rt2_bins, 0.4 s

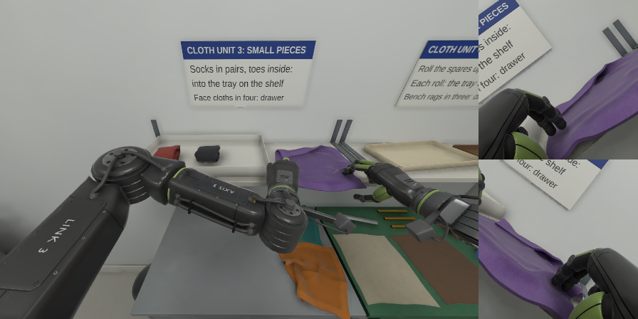R 464 -333 1156, 65 18 -74, 71 20 67, 56, tips 15 11 124, 23 82 126, 6 83 125, -10 40 66, -21 39 59. L 472 -138 1161, 65 -17 -74, -72 18 -67, 46, tips 15 -17 124, 24 -77 125, 6 -78 125, -10 -40 66, -21 -39 59. Base. Head 0 32. Camera 112 -3 1461, 85 0 -53, 0 -100 0

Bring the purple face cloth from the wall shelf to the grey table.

0 125 127 132 128 128 128 128 128 131 128 128 125 128 128 126 128 128 128 128 128 128 128 127 129 131 128 128 126 166 128 127 128 128 132 128 128 132 128 127 128 129 128 129 128 128 128 128 128 128
